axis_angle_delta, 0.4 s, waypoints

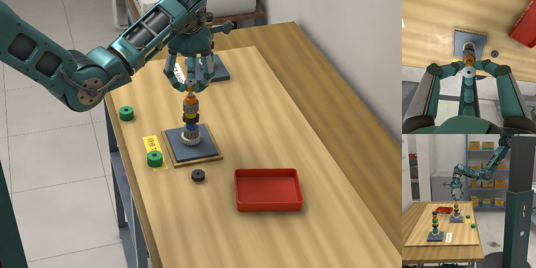R 87 518 193, 0 0 -100, 60 -80 0, 22, tips 0 -19 153, 17 10 153, -17 10 152. Base. Camera 878 -333 962, -52 59 -62, 75 67 0

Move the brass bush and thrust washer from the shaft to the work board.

position: 1.3 -2.9 4.0; rotation: 0.14 -0.13 0.98 0.6; gripper: 0.7; thumb: 0.0 0.7 -0.3; index: -0.7 -0.5 -0.3; middle: 0.6 -0.4 -0.3
base: 0.0 0.0 0.0
